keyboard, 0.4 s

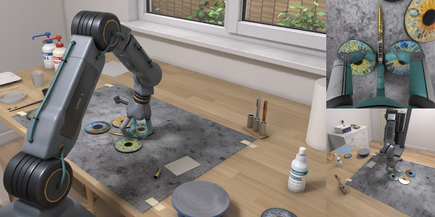R -119 650 1171, -24 97 9, 75 13 65, 26, tips 0 -21 133, 18 10 133, -18 11 133. Camera 665, -1 42 91, 100 1 0

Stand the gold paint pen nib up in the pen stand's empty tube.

> a12 r16 w5 q5 l3
